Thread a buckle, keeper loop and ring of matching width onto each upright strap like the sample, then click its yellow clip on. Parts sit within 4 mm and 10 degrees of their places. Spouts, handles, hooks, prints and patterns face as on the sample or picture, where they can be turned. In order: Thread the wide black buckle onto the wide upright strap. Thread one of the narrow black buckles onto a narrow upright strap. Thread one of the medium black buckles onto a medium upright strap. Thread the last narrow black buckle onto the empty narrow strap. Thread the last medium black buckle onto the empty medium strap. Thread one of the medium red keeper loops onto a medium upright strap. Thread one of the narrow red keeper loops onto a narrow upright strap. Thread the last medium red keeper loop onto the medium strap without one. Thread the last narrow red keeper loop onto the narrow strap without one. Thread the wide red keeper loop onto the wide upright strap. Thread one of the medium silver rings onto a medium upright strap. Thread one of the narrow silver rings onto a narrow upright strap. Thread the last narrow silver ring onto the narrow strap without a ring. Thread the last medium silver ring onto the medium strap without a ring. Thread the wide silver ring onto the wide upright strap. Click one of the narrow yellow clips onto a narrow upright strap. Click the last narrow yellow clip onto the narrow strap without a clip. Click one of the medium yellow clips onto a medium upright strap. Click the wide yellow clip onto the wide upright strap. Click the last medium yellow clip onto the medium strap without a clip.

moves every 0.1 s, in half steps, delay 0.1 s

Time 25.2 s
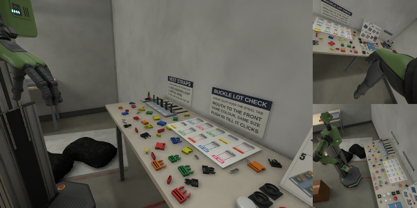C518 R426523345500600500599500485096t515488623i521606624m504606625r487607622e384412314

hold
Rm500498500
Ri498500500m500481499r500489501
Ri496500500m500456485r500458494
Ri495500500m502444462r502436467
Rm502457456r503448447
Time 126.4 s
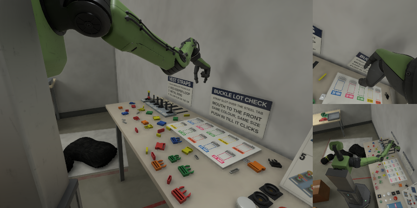C518 R573534479501600493596501527023t515521625i515573626m507544574r490540566e520503409

B495499424
B495499428
B495499433
B496499438
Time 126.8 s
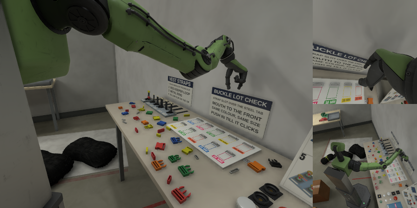C518 R603534439499600493600501504023t515521625i515573626m507544574r490540566e535503383

R496500502 B496499445
B496499452
B497499460
B498499467
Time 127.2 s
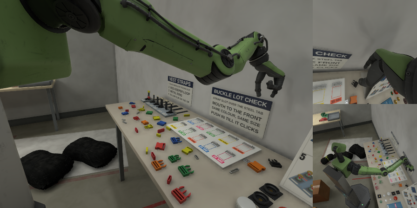C518 R618534406498600493599501487023t515521625i515573626m507544574r490540566e542503362

B498499476
R499500503 B498499485
R497498504500498500500 B499499493
R497498504
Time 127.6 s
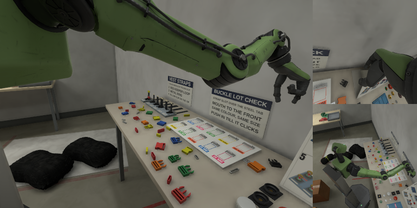C518 R624534389498600494598501479023t515521625i515573626m507544574r490540566e544503352

hold
hold
hold
hold
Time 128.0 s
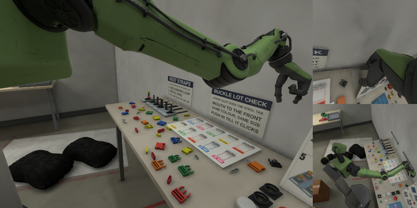C518 R624534389498600493598501480023t515521625i515573626m507544574r490540566e544503351

R500500500 B500500500
R500506500e500506500
R498516501e500516500
R498526501e500528500
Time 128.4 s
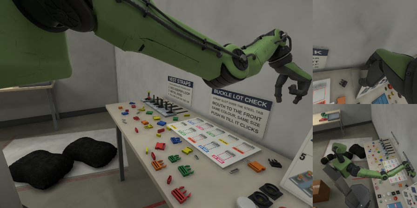C518 R624535389498600493598501480023t515521625i515573626m507544574r490540566e544504351

R500536500e500536500
R500544500e500542500
R500550500e500544500
R500548500e500544500
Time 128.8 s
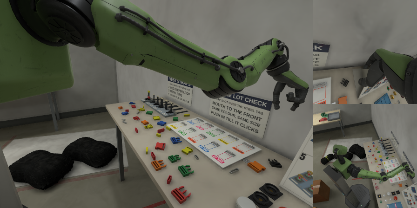C518 R624543389498600493598501480023t515521625i515573626m507544574r490540566e544511351

R500544500e500544500
R498544501e500544500
R497540499e500542500
R499540498e500540500
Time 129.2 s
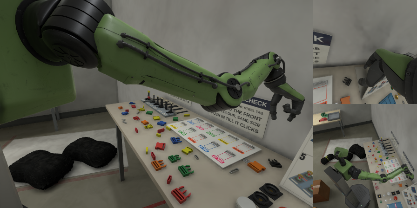C518 R624553389498600493598501480023t515521625i515573626m507544574r490540566e544521351

R500538500e500538500
R500540500e500538500
R500538500e500538500
R500536500e500538500
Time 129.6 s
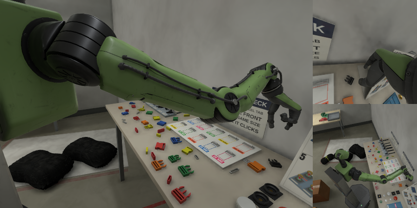C518 R624562389498600493598501480023t515521625i515573626m507544574r490540566e544530351

R500536500e500540500
R497540499e500542500
R497540499e500542500
R500542500e500542500
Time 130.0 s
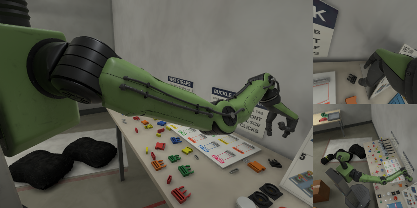C518 R623571389498600493598501480023t515521625i515573626m507544574r490540566e544539351

R500542500e500542500
R500542500e500542500
R500540500e500542500
R500540500e500542500
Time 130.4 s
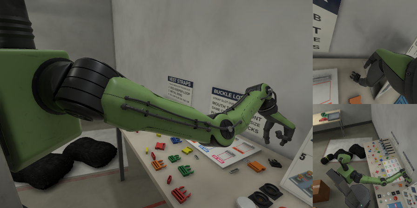C518 R624581389498600493598501480023t515521625i515573626m507544574r490540566e544549351

R500538500e500542500
R498532501e502540499
R498522501e500528500
R500510500e500512500
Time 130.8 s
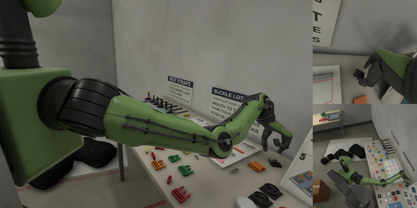C518 R624589389498600493598501480023t515521625i515573626m507544574r490540566e544558351

hold
hold
R504508491t500497500i499503500
R511516483497502499500t500494500i499506500
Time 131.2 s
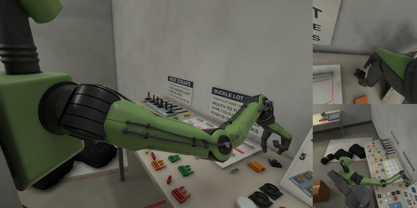C518 R624590389498600494598501480023t515521625i515573626m507544574r490540566e544559351

R513520482
R510520488
R505512493
hold
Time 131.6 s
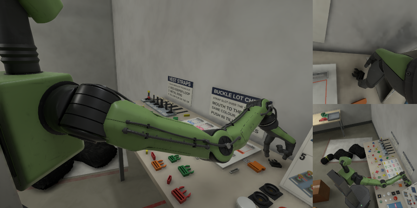C518 R626594386498600492598500479031t515515625i515579626m506544574r490540566e544559350

hold
hold
hold
R499508498
R501516497500502500500
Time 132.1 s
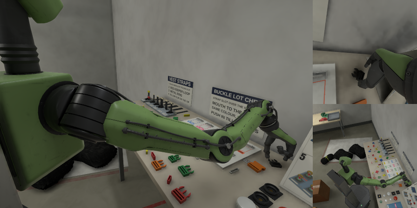C518 R626594385498600492598500479031t515515625i515579626m506544574r490540566e544559350

R501522497
R502522499
R500520500
R500516500
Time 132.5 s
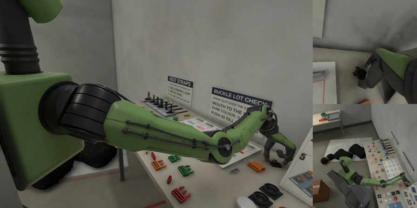C518 R627599385498600492598500478031t515515625i515579626m506544574r490540566e544560350

R500510500
hold
hold
Rt500507500i500494500
hold
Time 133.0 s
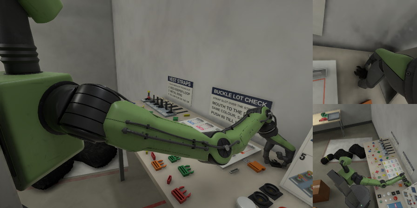C518 R627601385498600492598500478031t515515625i514579626m506544574r490540566e543561350

R500500500500500500500t500507500
Rt500505500i500493500
Rt500504500i500493500
Rt500504500i500493500
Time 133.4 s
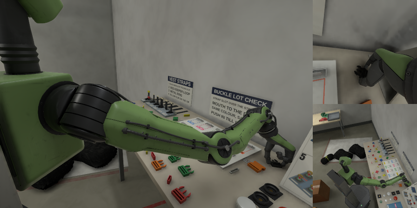C518 R627601385498600492598500478021t515522625i514574626m507544574r490540566e543561350

Rt500501499i501496499
Rt501510498i502488497m500500499r500500499
Rt502518495i503481494m500500497r500500497
Rt502525493i503477493
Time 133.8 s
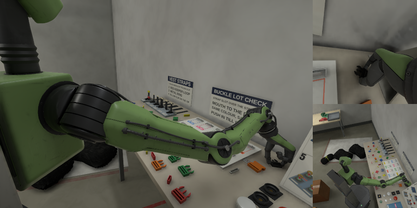C518 R627601385498600492598500478019t515523624i515570626m507544574r490540566e543561350

Rm500500497r500500497
Rm500500497r500500497
Rm500500497
Rm500500497r500500497
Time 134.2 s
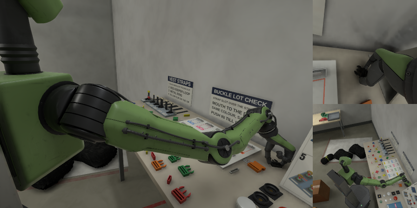C518 R627601385498600492598500478017t515524624i514569625m507544570r490540562e543561350

hold
R498490501m500500497r500501497
R498474501
R500448504500498500500t502523493m500500497r500501498
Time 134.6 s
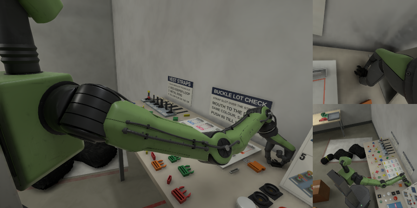C518 R627600385498600492598500478017t515524624i514569625m507544567r490541559e543561350

R496422509500496500500
R486406525501488502500m500501498r500501499
R475400548500476504500
R465412572497462504500
